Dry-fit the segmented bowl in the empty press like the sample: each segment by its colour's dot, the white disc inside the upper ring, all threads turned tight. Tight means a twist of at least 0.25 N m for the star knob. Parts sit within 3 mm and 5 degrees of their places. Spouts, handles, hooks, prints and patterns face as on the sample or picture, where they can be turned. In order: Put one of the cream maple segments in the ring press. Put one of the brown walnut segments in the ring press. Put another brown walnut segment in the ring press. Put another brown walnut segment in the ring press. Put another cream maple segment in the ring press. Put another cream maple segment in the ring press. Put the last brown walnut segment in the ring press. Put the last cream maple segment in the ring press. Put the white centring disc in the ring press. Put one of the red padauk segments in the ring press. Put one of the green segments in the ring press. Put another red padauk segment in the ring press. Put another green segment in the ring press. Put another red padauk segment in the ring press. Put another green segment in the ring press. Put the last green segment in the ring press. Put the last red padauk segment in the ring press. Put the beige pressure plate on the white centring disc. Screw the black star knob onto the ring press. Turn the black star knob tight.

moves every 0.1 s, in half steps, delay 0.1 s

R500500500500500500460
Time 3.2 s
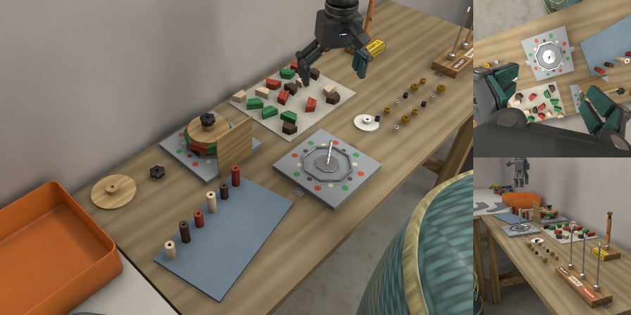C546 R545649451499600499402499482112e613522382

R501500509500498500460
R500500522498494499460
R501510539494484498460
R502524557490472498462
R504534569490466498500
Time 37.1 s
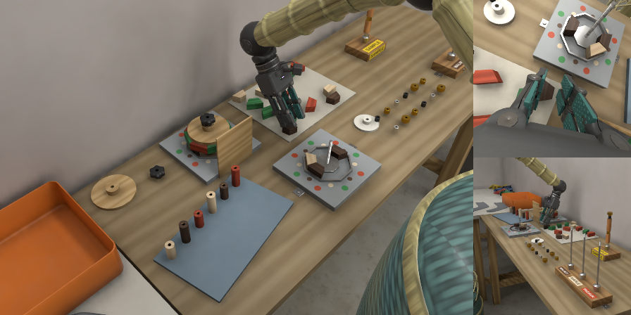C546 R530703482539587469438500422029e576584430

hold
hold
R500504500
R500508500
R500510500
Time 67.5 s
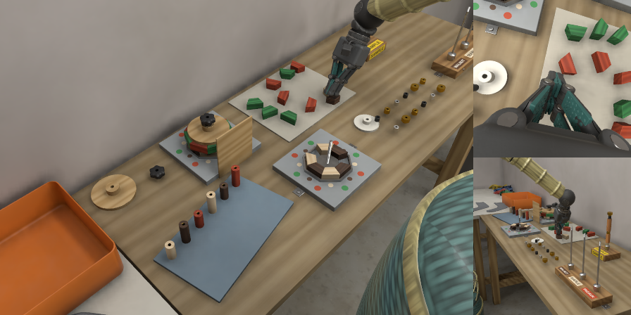C546 R563706514462587468436500577000e624586443

hold
R500500500
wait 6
R499502497
R493502495
R486502492
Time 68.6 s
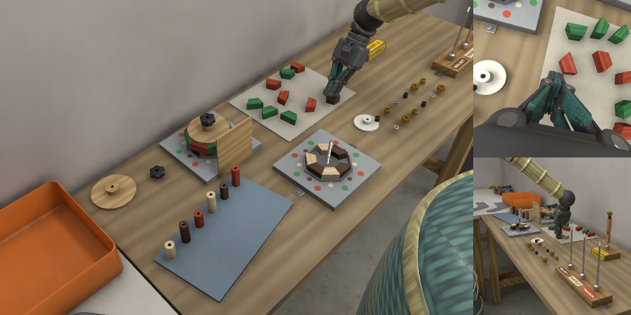C546 R563706514462587468436500577000e624586443

R480502491
R480500491
R487496495
R496490498
R505484504
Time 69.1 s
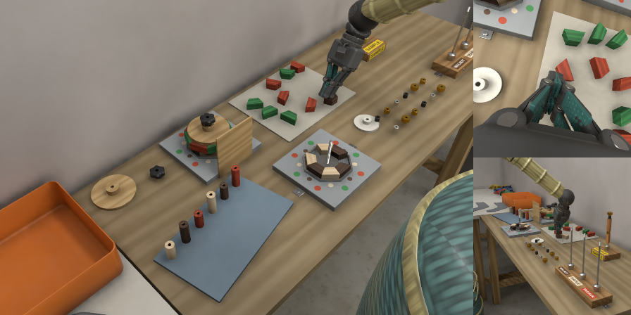C546 R559706512462587468436500577000e622586443

R510482507
hold
hold
hold
R500498500
R500498500
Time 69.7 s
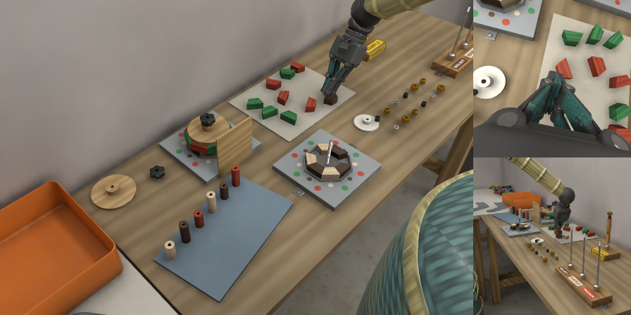C546 R560703513462587468436500577000e623584442

hold
R500500500500500500536
hold
hold
hold
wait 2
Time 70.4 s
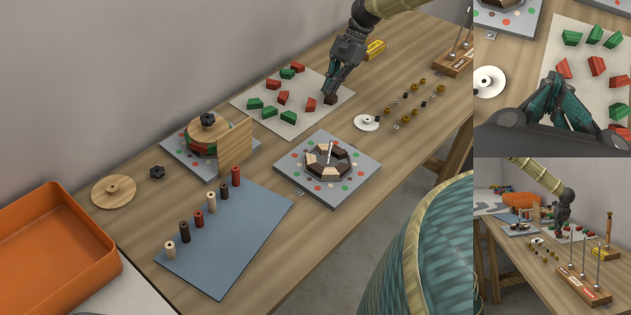C546 R561703513462586468436500577001e623584442

hold
hold
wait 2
R504496502
R507494503
R509498504
